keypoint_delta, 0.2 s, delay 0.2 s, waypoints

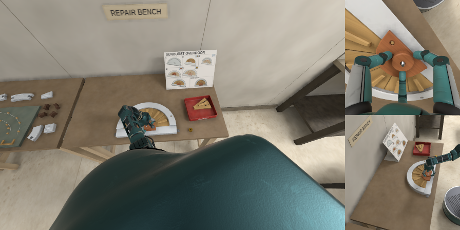R -188 827 378, 1 100 1, -95 1 -32, 57, tips 0 -36 152, 32 18 152, -32 19 152. Base. Head -37 61. Camera 1720, 0 87 49, 100 0 0

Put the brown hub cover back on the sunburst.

R500496501504500499496500497t500499500i498499500m498501500 B500500500
